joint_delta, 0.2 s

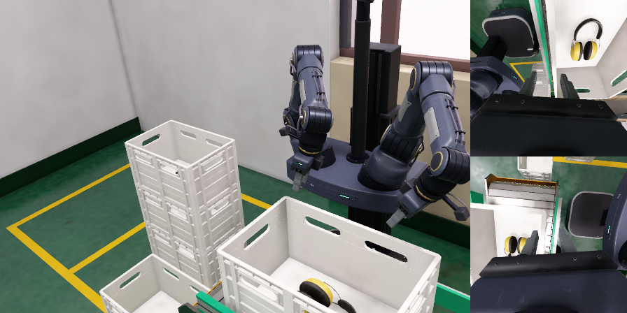R joints -59 49 -25 71 -10 84 120, 442 61 963, 4 -25 -97, -98 -17 0, 42. L joints 7 25 -29 73 18 93 46, 448 367 968, -6 -49 -87, 98 -18 3, 48. Torso joints 419. Camera 1352 715 1681, -62 -62 -48, -67 74 -10

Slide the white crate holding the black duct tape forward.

R508402503622468437413505 L433463522563461471497503
